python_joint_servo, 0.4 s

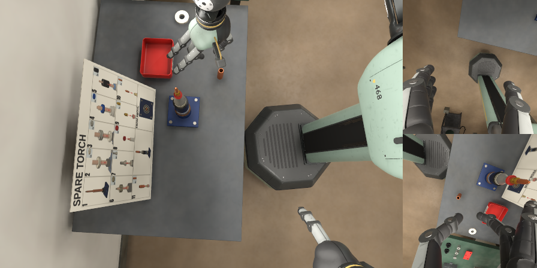R joints 136 34 -125 105 -75 34 139, 512 -218 304, -1 -1 -100, 97 25 -1, 25, tips 0 -22 145, 23 99 132, 0 20 146, -23 99 132. L joints 161 56 -125 138 -83 43 -108, 339 276 345, 0 0 -100, 0 -100 0, 126, tips 0 76 145, 23 -74 147, 0 -74 147, -23 -74 147. Torso joints 688. Base. Camera 556 78 880, -1 -14 -99, -100 9 0
right.servo_j([2.375, 0.595, -2.183, 1.837, -1.315, 0.592, 2.428])
right.gripper.move(0.025)
right.move_thumb(0.000, -0.022, 0.145)
right.move_index(0.023, 0.099, 0.132)
right.move_middle(0.000, 0.020, 0.146)
right.move_ring(-0.023, 0.099, 0.132)
left.servo_j([2.805, 0.985, -2.183, 2.412, -1.454, 0.756, -1.876])
left.gripper.move(0.126)
left.move_thumb(0.000, 0.076, 0.145)
left.move_index(0.023, -0.074, 0.147)
left.move_middle(0.000, -0.074, 0.147)
left.move_ring(-0.023, -0.074, 0.147)
torso.move(0.688)
base.move(0.000, 0.000, 0.000)

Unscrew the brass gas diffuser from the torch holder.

right.servo_j([2.284, 0.437, -2.146, 1.611, -1.333, 0.624, 2.678])
right.gripper.move(0.026)
right.move_thumb(0.000, -0.023, 0.145)
right.move_index(0.023, 0.104, 0.129)
right.move_middle(0.000, 0.021, 0.147)
right.move_ring(-0.023, 0.104, 0.129)
left.servo_j([2.806, 0.986, -2.182, 2.413, -1.454, 0.756, -1.876])
